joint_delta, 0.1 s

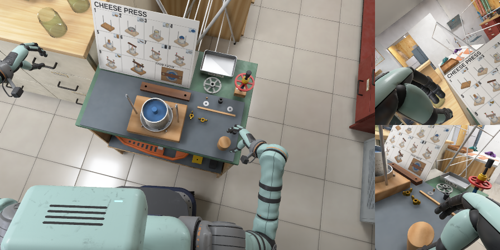R joints -4 30 19 122 93 -94 37, 374 -300 99, -6 52 -85, 99 11 0, 62, tips 13 2 105, 18 77 106, 4 76 106. L joints 30 82 -6 111 90 -54 42, 537 331 343, 37 -27 -89, -89 16 -42, 19, tips 13 -23 105, 18 -55 106, 3 -55 105. Torso joints 258. Base. Camera 132 -151 1069, 29 2 -96, 6 -100 0

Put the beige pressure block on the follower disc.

R500490493496486505492500t500500500i500500500m500500500 Lt500500500m500501501 B500500500
